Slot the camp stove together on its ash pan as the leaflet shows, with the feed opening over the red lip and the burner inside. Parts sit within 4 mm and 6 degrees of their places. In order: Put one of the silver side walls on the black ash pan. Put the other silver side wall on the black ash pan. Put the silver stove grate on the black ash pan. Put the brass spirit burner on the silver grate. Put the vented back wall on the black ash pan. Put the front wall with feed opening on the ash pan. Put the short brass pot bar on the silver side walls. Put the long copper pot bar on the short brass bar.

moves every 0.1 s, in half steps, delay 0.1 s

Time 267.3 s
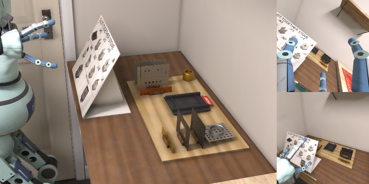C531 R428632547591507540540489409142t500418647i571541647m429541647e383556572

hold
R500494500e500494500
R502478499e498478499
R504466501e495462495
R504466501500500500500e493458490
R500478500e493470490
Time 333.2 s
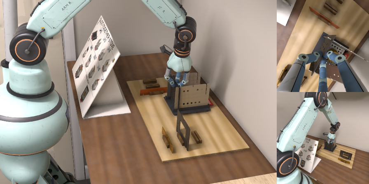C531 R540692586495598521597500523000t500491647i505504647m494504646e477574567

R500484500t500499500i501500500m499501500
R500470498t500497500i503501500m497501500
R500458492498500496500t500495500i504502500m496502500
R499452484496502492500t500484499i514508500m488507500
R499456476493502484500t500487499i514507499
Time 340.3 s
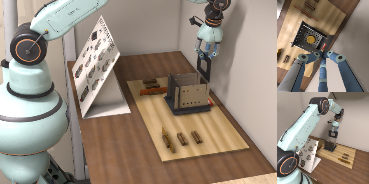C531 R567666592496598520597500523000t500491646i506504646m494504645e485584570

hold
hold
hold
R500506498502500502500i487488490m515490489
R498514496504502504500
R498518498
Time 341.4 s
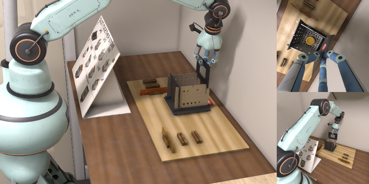C531 R567676592494597522598501522000t500491646i506504646m494504645e487588569

R500536500
R498532500t499515492i488488491m515489489
R500532500
R500534500500500498500
R500534500
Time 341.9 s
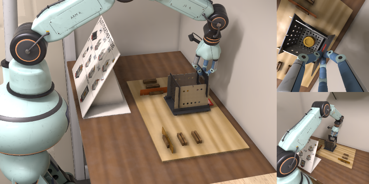C531 R567685592495597522598500522000t500491647i506503646m494504645e489591570

R500532500500500498500
R500528500
R500520500
R500512500
R500510500
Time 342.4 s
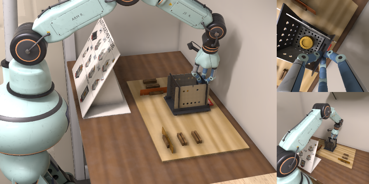C531 R567692592496597522598499522000t500491647i506503646m495504645e491593570

hold
R500504500500500502500
Rt499515491m514489488
hold
hold
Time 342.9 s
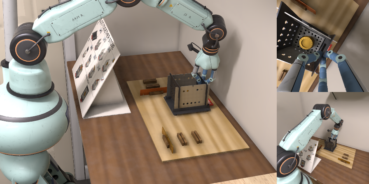C531 R567693592495597522598500522000t500491646i505503646m497503643e491594570

R500502500t500508496i494494496m507494495
R500498500t500500501i501500500m498500501
R500486500t500498500i503501500m496501501
R498472498t500496500i504502500m495502501
R491456488498500496500t500490499i511505500m489505501
R485448477496500492500t500486499i516509499m483508501
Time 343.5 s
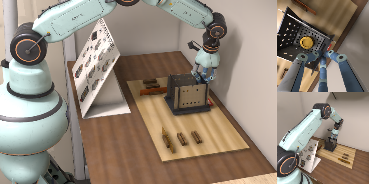C531 R566689592495597522598500522006t500487647i509505646m492506645e489590569

R476456463493502484500t500490500i516509499m482508501
R469468452491502478500i508504500m489505501
R465478444487502475500i501501501m498501501
R463486438484502471500m503499501
R458494430482504469500i497499500
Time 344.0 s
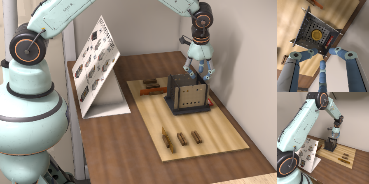C531 R560679579515598513596483521037t500475647i523513646m476513647e473571566

R454500424482504471500t500501500m502499500
R450506419485502483500
R449510411488500495500
R451518409492500500500
R453522410496500506500
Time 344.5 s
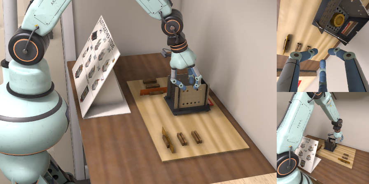C531 R547680556532595500592469523033t500476647i521512646m479512647e462561559

R455526414503500518500
R460530420508500528500
R466534428514498531500
R470536436516498531500
R475540445513498527500
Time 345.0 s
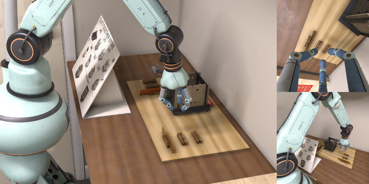C531 R534689532509599509597489522033t500476647i521512646m479512647e468567547

R477544453513498521500
R482548465509500516500
R489548477504500508500
R493540488
R498530496
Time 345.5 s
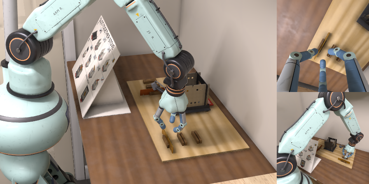C531 R529701524497599517597500523033t500476647i521512646m479512647e476576539

R500516500
hold
R500500500500500502500
hold
hold
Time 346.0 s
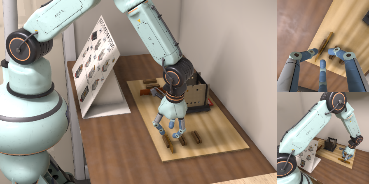C531 R529704524496599517597500523033t500476647i521512646m479512647e477578538

R502514498t500506500i497498501m505497500
R502530498
R502534498t500506500i496497500m505497500
R500528498t500506500i495497500m505497500
R500520500t500506500i495497500m505497500
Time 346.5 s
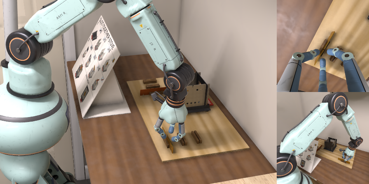C531 R530710523496599517597500523020t500483647i517510647m484509647e480582537

R500514500t500506500i495497500m505497500
R500508500t500506500i495497500m505497500
R500504500t500506500i495497500m505497500
Rt500506499i495497499m504498500
Rt500500499i494497499m499500500
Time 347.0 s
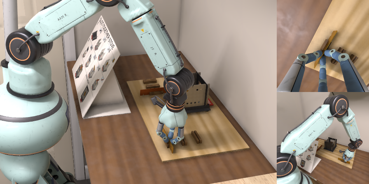C531 R530712523496599516597500523006t500490648i511506647m491505647e481583536

Rt500500499i494497499m499500500
Ri495496500
Rt500506498i497497498m504497498
Rt500511495i491494493m511494494
Rt500516492i485490488m517490490
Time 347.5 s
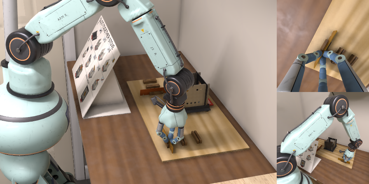C531 R530712523496599516597500523002t500490647i506505647m492505646e481583536

Rt500516491i484490487m516490489
R502500502i485490488
R500484502
R500466500
R500448504498500498500
